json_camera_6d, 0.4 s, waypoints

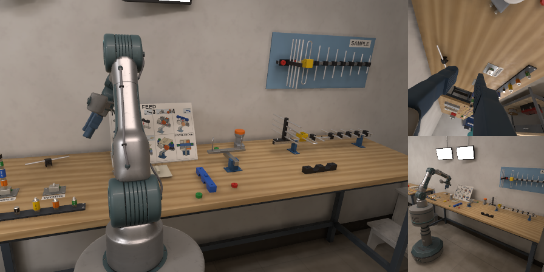R -478 -7 1257, -53 84 15, 39 39 -83, 37. Base. Camera 631, 5 -94 -33
{"arm": {"position": [-0.478, -0.007, 1.257], "rotation": [0.754, 0.385, 0.532, 0.388, 0.393, -0.834], "gripper": 0.037}, "base": [0.000, 0.000, 0.000]}

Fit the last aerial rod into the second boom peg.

{"arm": {"position": [-0.478, -0.007, 1.257], "rotation": [0.753, 0.386, 0.532, 0.388, 0.392, -0.834], "gripper": 0.037}, "base": [0.005, 0.015, 0.001]}
